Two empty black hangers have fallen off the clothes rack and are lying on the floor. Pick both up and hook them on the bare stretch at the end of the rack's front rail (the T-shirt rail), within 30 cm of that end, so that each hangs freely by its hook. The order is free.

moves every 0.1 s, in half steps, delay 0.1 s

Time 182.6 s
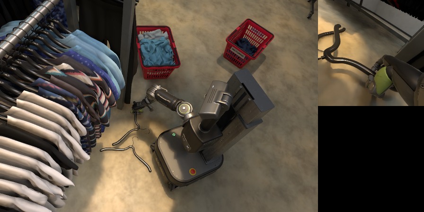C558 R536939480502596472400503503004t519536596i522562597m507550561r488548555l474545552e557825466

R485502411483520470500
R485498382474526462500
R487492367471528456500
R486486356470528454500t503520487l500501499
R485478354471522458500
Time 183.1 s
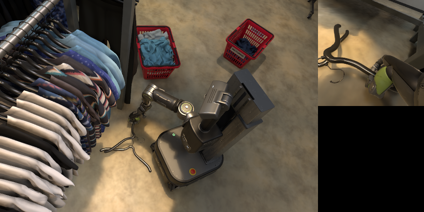C558 R533939454522586453408534518004t519536596i522562597m507550561r488548555l474545552e548817457

R483470355475516465500
R481464356481508470500
R477456355485500477500e476460446
R473448356489492484500
R472440360494486493500
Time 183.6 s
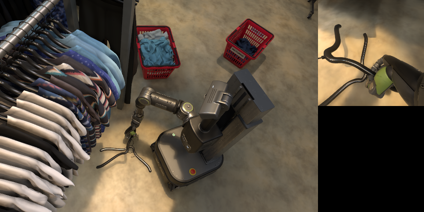C558 R528928414539567437422561517004t519536596i522562597m507550561r488548555l474546551e541807443

R470434361496478499500
R472428367498472507500
R472420367500466515500
R475412370500460523500t503520488i505479482e510438435
R477408371500456529500e517438443
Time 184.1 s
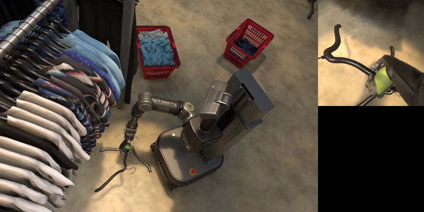C558 R522912384548570447418557499004t519536596i522562597m507550561r488548555l474546551e540793424

R481402374497454534500e522440452
R484398380496454537500e526442459
R488394385495454539500e528446473
R491388388493456540500e527450486
R495384395489458541500
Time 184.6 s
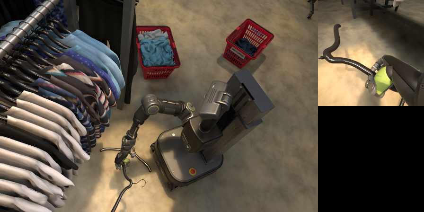C558 R518888354542583464411529464004t519536596i522561597m507550561r488548555l474546551e547778415

R497380403484462540500
R498376413481470535500e525460507
R498374421478476531500e538450487
R500368434473482529500e547446489
R495360445470488525500e545450504
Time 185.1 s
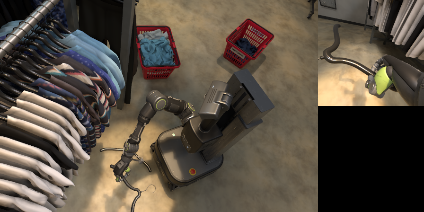C558 R517858331525589461421496439004t519535596i522561597m507550561r488548555l474546551e554767416

R492356465466496520500e544452516
R490352478463502515500t503520489i505480481e544456529
R485352498461510509500e545458539
R483352513462514505500e547462547
R484354530461518501500
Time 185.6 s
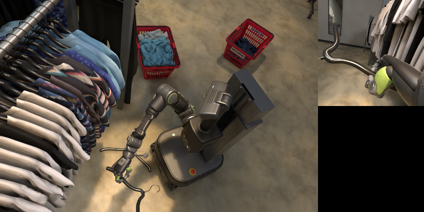C558 R513821325512576436423467445004t519535597i522561597m507550561r488548555l474546551e566756423

R484360540460522497500
R488378545463522496500
R491402542470520496500e542486544
R495416539472518496500e510510572
R497424538474516495500e480536597
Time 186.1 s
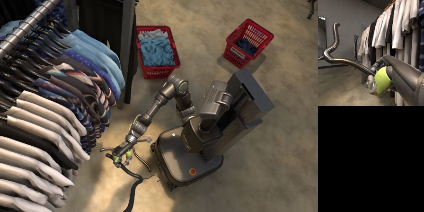C558 R510790334500553415415455472004t519535597i522561597m507550561r488548555l474546551e576752437

R500430537476514495500e469552601
R504436536477514494500e473556587
R506440534479514493500e479554571
R506428542473516493500e482558568
R511406559464522490500e484568569
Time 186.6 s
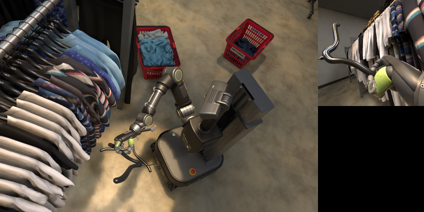C558 R510773343491535407410456493004t519535597i522561597m507550561r488548555l474546551e570765458

R518388578455526488500e492572567
R524382585452528485500e495566554
R527384588450530485500e493554535
R527388592449530483500t502520490i505480481e492540521
R524390599448530480500e494528514
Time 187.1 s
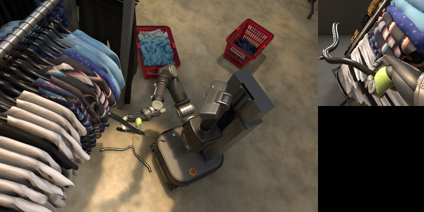C558 R514745363470499405409471529004t519535597i522561597m507550561r488548555l474546551e569780470

R522396606449530475500e493516504
R520406613450530473500e491508498
R514416621453528466500e490502495
R507430627455524461500e491498492
R503446634459518451500e494496493
